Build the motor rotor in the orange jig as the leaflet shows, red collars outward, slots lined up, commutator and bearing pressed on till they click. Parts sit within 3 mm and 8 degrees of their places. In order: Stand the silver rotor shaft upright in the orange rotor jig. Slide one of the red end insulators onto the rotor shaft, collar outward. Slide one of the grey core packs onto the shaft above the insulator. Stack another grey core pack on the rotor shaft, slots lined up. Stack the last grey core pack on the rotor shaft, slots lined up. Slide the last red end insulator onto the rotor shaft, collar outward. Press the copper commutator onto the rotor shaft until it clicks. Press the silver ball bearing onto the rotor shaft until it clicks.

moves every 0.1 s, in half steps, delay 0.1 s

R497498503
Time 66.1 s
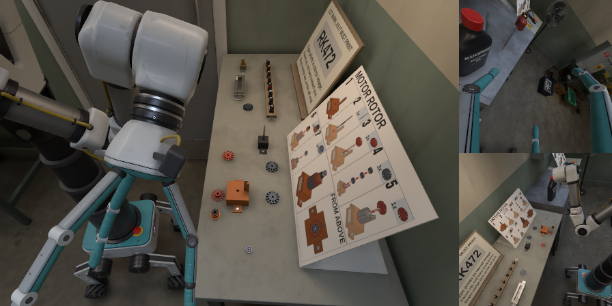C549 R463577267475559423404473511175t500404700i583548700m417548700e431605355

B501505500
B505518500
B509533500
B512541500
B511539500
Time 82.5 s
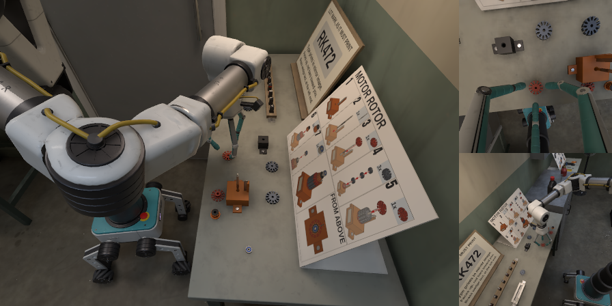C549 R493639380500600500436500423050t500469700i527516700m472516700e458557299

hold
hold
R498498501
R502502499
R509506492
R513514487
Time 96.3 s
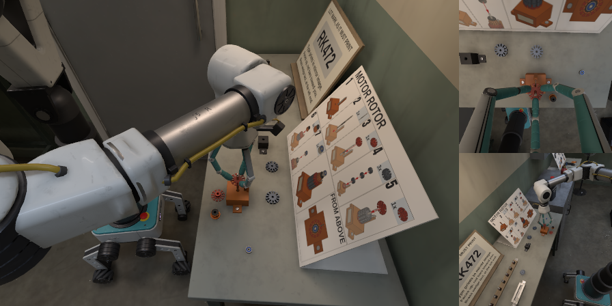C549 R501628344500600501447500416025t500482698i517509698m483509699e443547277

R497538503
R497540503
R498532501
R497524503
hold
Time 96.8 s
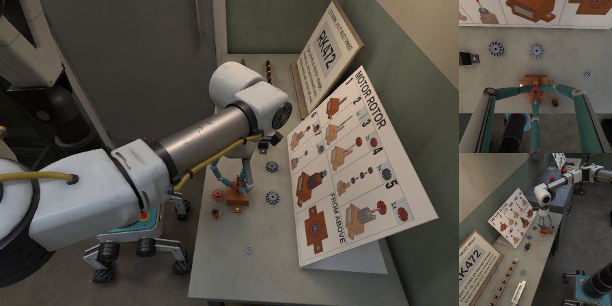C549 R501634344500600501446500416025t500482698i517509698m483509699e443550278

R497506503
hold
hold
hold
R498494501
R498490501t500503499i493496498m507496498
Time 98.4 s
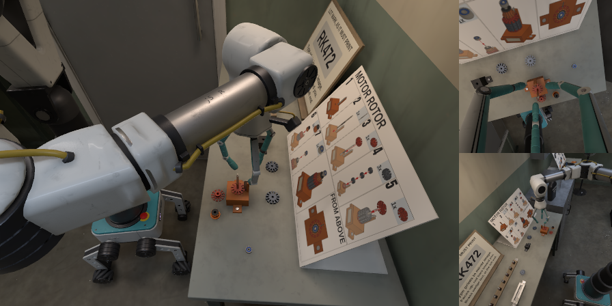C549 R507619344500600500424500435051t500468700i527516699m473516700e447545280

R579556495499530498500
R550586498
R522600498
R506594501
R501570502
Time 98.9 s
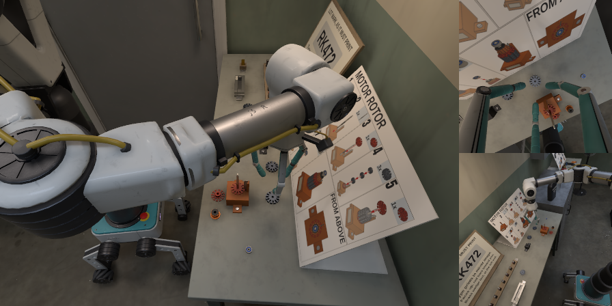C549 R524629343499600500412499453051t500468700i527516699m473516700e453549289

R498546501
R497526503
hold
hold
hold
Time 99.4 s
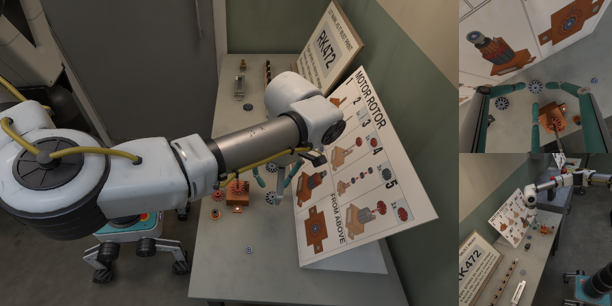C549 R525639343500600500412500453051t500468700i527516699m473516700e453553290

hold
R498508501
R497520503
R497532503
R497536503
R497532503
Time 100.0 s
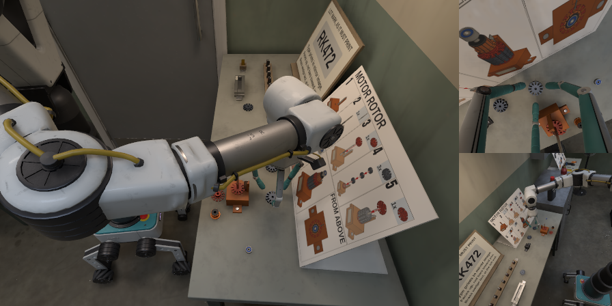C549 R524642343500600500412500453051t500468700i527516699m473516700e453554291

R498524501
R498514501
hold
hold
hold
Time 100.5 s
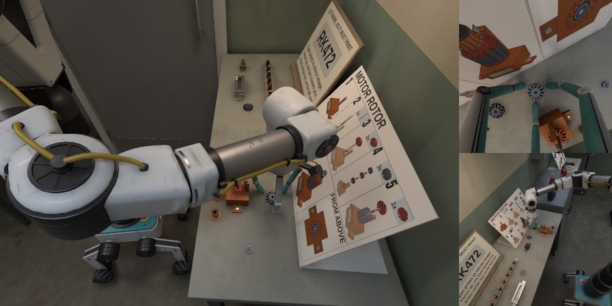C549 R524647343500600500412500453051t500468700i527516699m473516700e453556292

Rt500503500i498499500m502498500
Rt500505500i496497500m504497500
Rt500505500
Rt500505500i496498500m504498500
Rt500505500i496498500m504498500
Rt500505500i496498500m504498500
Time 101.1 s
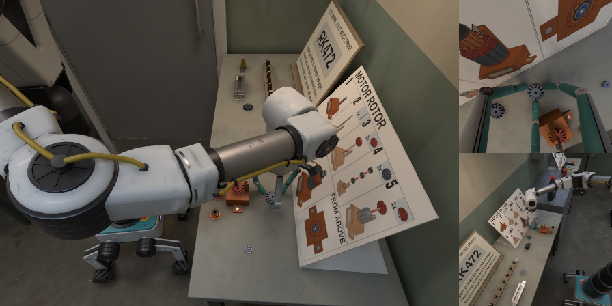C549 R524647343500600500412500453040t500474700i523513699m476513699e453556292

Rt500505500i496498500m504498500
Rt500501500i500499500m501500500
Rt500505498i494496498m506496498
Rt500509497i489493496m511493496
Rt500512496i485491495m514491495
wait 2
R497484503t500510497
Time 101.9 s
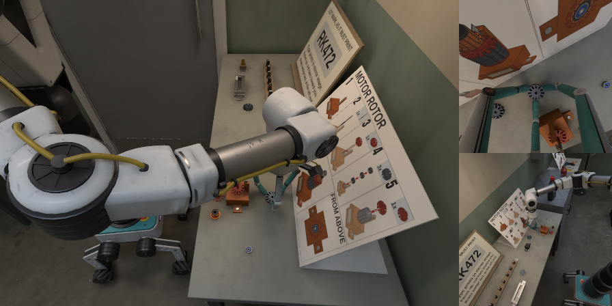C549 R524647343500600500412500453033t500479699i520512699m480512699e453556292

R497466503
R498434501500496500500
R498404501500490500500
R498376501500480500500
R493362503498468501500
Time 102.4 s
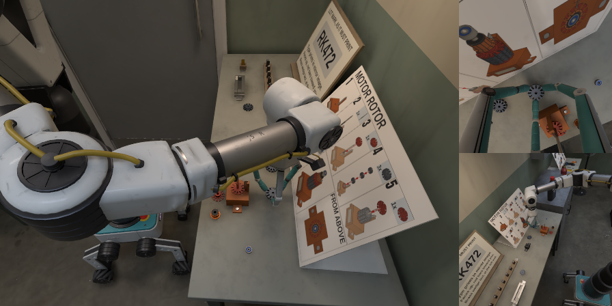C549 R525640343500600500412500452033t500479699i520512699m480512699e453553290

R473370504498458501500
R444390507498454501500
R407430509500452500500
R381462509500454500500
R375486508501460502500
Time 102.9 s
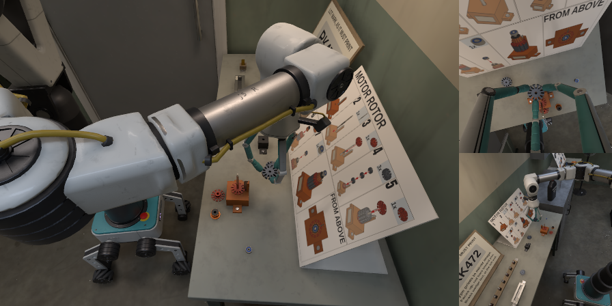C549 R518618343500600500427500431033t500479699i520512699m480512699e451544285

R385496508500466503500
R411500508500474503500
R438500506500482503500
R463500505
R480498504
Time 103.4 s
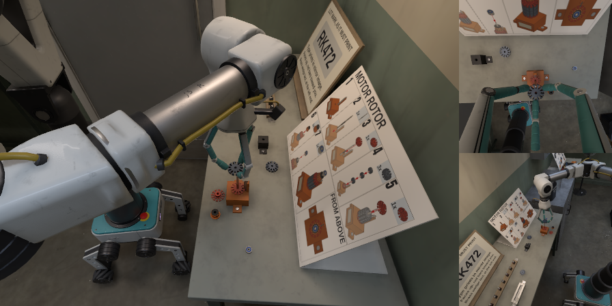C549 R499616344501600500444500417033t500479699i520512699m480512699e442544276

hold
Ri487491496m514493496
hold
hold
R510502502500498500500
